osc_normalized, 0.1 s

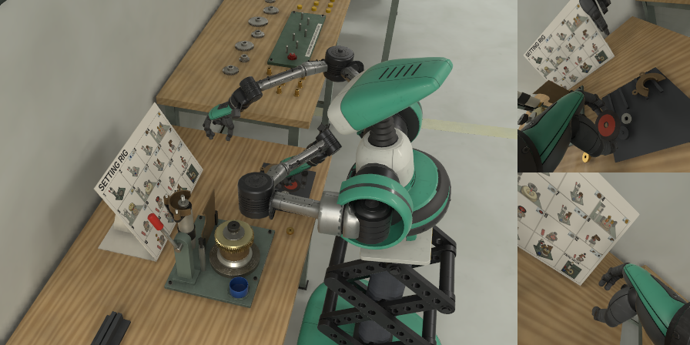R 596 -200 151, 0 0 -100, 100 0 0, 41, tips 15 19 124, 24 75 125, 7 75 125, -10 40 66, -22 39 60. L 329 -101 89, 0 0 -100, -99 -15 0, 56, tips 15 -9 125, 24 -80 125, 6 -80 125, -10 -43 56, -22 -41 51. Base. Camera 88 1183 1321, 19 -71 -67, -96 -27 1

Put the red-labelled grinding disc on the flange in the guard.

[0.000, 0.000, 0.000, 0.000, 0.000, 0.000, 0.15, 0.000, 0.000, 0.000, 0.000, 0.000, 0.000, 0.000, 0.000, 0.000, 0.000, 0.000, 0.000, 0.000, 0.000, 0.000, 0.062, 0.103, 0.089, 0.001, 0.005, -0.049, 0.14, 0.000, 0.000, 0.000, 0.000, 0.000, 0.000, 0.000, 0.000, 0.000, 0.000, 0.000, 0.000, 0.000, 0.000, 0.000, 0.000, 0.000, 0.000]
